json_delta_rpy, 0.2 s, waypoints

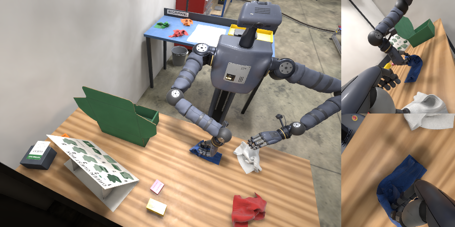R 464 -88 70, -12 -77 -63, 9 62 -78, 1, tips 15 35 125, 21 51 126, 4 51 126, -12 47 122, -28 49 109. L 381 196 118, 20 -38 -91, -42 80 -42, 56, tips 15 -12 124, 21 -83 125, 4 -83 125, -13 -83 122, -28 -84 109. Base. Camera 1003 -134 962, -62 -18 -76, -30 95 2

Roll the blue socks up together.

{"right": {"position": {"x": 0.1, "y": 0.4, "z": 0.1}, "rotation": {"roll": -8.0, "pitch": 1.1, "yaw": -0.1}, "grip": 0.00, "thumb": {"thumb_x": 0.5, "thumb_y": 3.6, "thumb_z": -0.6}, "index": {"index_x": -0.4, "index_y": -1.8, "index_z": -0.9}, "middle": {"middle_x": -0.3, "middle_y": -0.2, "middle_z": -0.3}, "ring": {"ring_x": 0.0, "ring_y": -0.2, "ring_z": -0.1}, "little": {"little_x": 0.1, "little_y": 0.0, "little_z": 0.0}}, "left": {"position": {"x": 0.1, "y": 0.1, "z": 0.0}, "grip": 0.59, "index": {"index_x": -0.4, "index_y": -0.8, "index_z": -0.1}, "middle": {"middle_x": 0.0, "middle_y": 0.2, "middle_z": 0.0}, "little": {"little_x": 0.1, "little_y": -0.1, "little_z": 0.0}}}
